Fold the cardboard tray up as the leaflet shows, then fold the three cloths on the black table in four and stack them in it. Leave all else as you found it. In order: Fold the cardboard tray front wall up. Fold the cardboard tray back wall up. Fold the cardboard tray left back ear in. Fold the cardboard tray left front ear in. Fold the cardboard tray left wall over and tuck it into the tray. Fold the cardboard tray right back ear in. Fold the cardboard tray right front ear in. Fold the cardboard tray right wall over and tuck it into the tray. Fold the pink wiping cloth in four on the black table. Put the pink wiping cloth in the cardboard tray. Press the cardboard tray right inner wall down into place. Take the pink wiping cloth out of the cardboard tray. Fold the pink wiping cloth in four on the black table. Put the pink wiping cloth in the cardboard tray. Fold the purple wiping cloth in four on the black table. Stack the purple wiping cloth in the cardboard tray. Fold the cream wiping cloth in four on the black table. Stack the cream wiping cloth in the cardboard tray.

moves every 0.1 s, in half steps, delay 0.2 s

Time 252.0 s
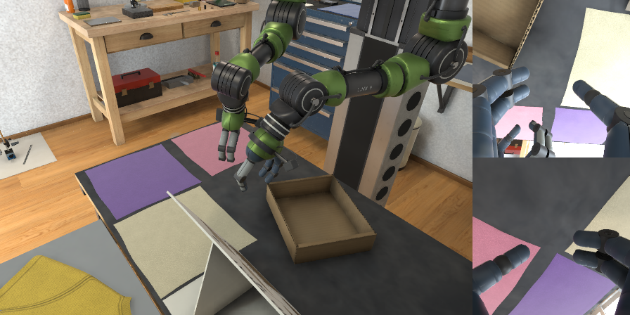C535 R492634442491598480478478405044t500469629i512530630m488530631e533560511 L508626406487598516422500437050t500534645i512467647m488467647e609563442

R487496541487540505500 L500502523495500498500
R487496541487542505500 L500502523495500498500
R484498540487542505500 L499502522496502495500
R484498540487542505500 L499500522496502495500
R486498539487540505500 L497500522497502497500
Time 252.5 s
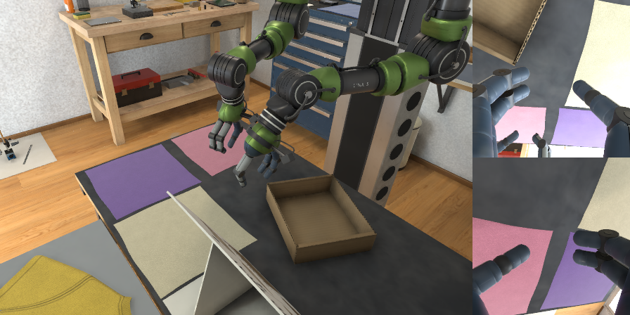C535 R488634450481595474452468419044t500469629i512530630m488530631e537563522 L508627411489599513422500437050t500534645i512467647m488467647e609563441

R487498541489540504500 L497500522495500498500
R487500541492540503500 L500500523495500498500
R487500541497542499500 L500500523495500498500
R486498537501542496500 L499500522497502497500
R484498538502542493500 L499502522497502497500
